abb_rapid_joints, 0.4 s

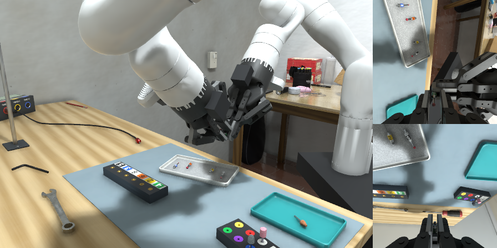R joints -38 43 -85 128 90 29 124, 460 -92 147, 42 49 -76, -77 64 0, 6. L joints 18 52 -4 62 -43 88 30, 487 -59 156, -49 -58 -65, -42 -50 76, 15. Camera 558 489 333, -1 -96 -29, -100 1 0
T_ROB_R: MoveAbsJ [-38.2,43.3,-85.4,128.0,89.6,29.2,124.2], vmax, fine, tool0;
T_ROB_R: g_MoveTo 5.8;
T_ROB_L: MoveAbsJ [18.1,51.8,-3.9,62.2,-42.7,87.7,29.7], vmax, fine, tool0;
T_ROB_L: g_MoveTo 14.7;

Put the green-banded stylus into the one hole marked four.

T_ROB_R: g_MoveTo 0.0;
T_ROB_L: MoveAbsJ [18.1,51.8,-3.8,62.1,-42.7,87.6,29.6], vmax, fine, tool0;
T_ROB_L: g_MoveTo 0.0;
